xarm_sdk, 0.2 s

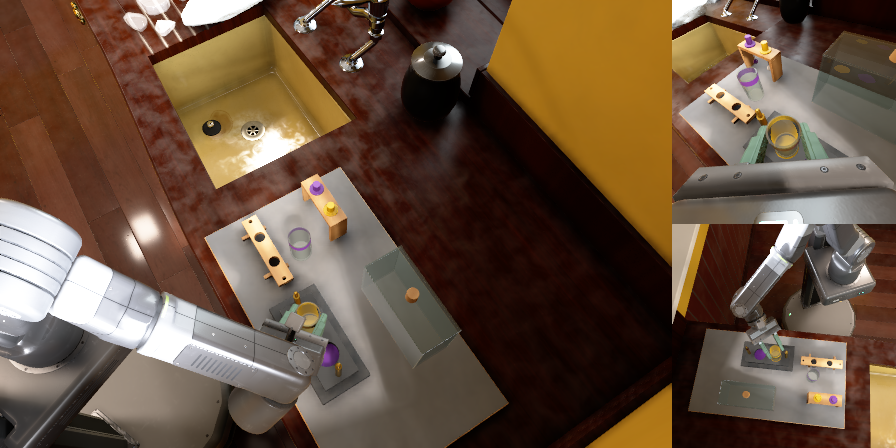R 354 -424 104, 73 21 -65, 27 -96 0, 44. Camera 170 -614 1031, 35 25 -90, 57 -82 0
arm.set_servo_cartesian([354.3, -424.0, 103.8, -179.7, -49.2, 15.6])
arm.set_gripper_position(342)

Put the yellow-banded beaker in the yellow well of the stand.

arm.set_servo_cartesian([354.2, -423.7, 98.2, -179.7, -49.2, 15.6])
arm.set_gripper_position(266)
